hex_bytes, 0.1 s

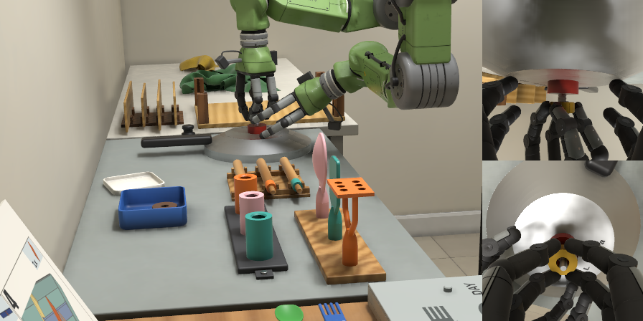R 21 356 1723, 1 100 0, -48 0 88, 3, tips 18 -9 146, 18 10 145, -18 10 146, -18 -10 145. L 49 369 1713, -81 51 29, -34 1 -94, 98, tips 18 58 147, 18 -56 147, -18 -57 147, -18 57 147. Base. Camera 1236, -1 26 97, 100 4 0

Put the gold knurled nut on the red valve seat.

801805812800800800FFF80080080080080080080080080080080080080080080080080080037B800800800800800800800800800800800800800800800
